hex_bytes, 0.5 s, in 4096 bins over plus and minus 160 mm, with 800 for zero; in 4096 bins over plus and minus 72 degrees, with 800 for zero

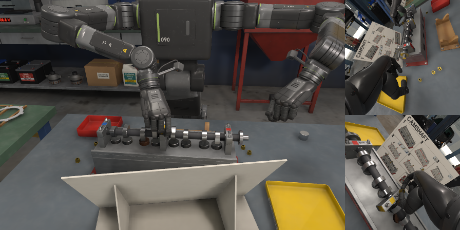R -41 421 616, -1 100 0, 33 0 -95, 2, tips 18 34 106, 20 57 108, 7 44 63, -10 42 56, -22 41 51. L 316 401 639, 0 100 0, 92 0 39, 12, tips 17 -28 106, 17 -66 108, 6 -44 74, -10 -41 66, -21 -39 59. Base. Camera 582, -1 50 86, 100 2 0

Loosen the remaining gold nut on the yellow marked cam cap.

81D81E7FE8027FC411FFF800800800800800800800800800800800800800800800800800800800800800E17800800800800800800800800800800800800800800800800800800
